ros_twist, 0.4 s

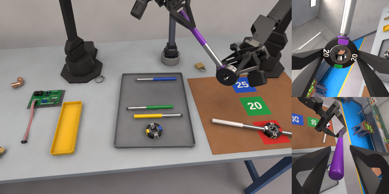R 343 -8 383, 50 57 -66, 83 -8 56, 39. L 432 105 274, 75 -66 1, -45 -52 -72, 59. Camera 839 -132 647, -67 -1 -75, 2 100 -2

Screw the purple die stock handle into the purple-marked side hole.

right_twist: {linear: {x: 0.003, y: -0.001, z: 0.002}, angular: {x: -1.07, y: -1.23, z: 1.39}}
right_gripper: {position: 0.048}
left_twist: {linear: {x: 0.001, y: 0.001, z: 0.000}, angular: {x: 0.01, y: 0.00, z: 0.00}}
left_gripper: {position: 0.049}
